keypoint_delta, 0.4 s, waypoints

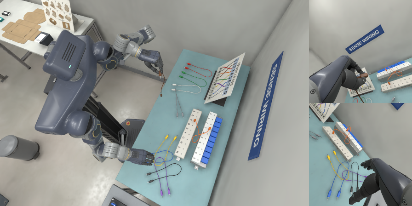R -186 987 150, 0 100 0, 99 0 -11, 96, tips 15 -12 123, 21 106 124, 4 106 125, -13 107 122, -28 104 102. L -58 726 537, 39 89 -21, -86 44 25, 2, tips 16 -34 124, 16 -57 125, 6 -45 63, -10 -43 56, -22 -42 51. Base. Camera 1222, -11 89 44, 99 12 0

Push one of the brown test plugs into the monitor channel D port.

R500500500500500500500500500 L500500500504498499496502501t500490497i502511496m500500500r500500500l500501501 B500500500
